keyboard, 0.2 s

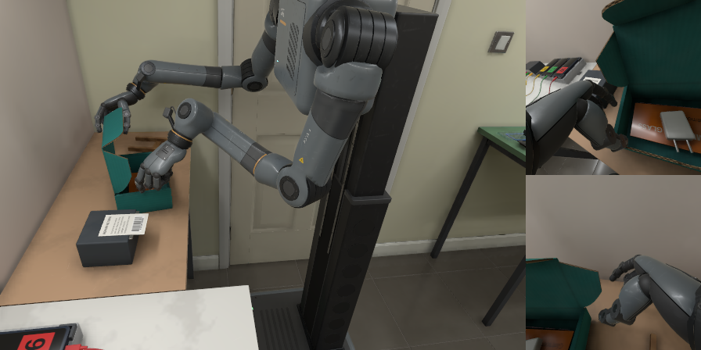R -457 496 1019, 4 78 -62, -100 0 -7, 39, tips 17 8 124, 27 84 125, 6 44 75, -13 40 67. L -259 535 777, -17 97 19, 57 -6 82, 39, tips 16 -8 123, 27 -84 125, 6 -44 75, -13 -40 67. Base. Camera 626, 3 53 85, 100 -6 0

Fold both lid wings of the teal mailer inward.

R> s1 x1 thumb 1 1 0 index 0 -1 0 L> a1 f1 s1
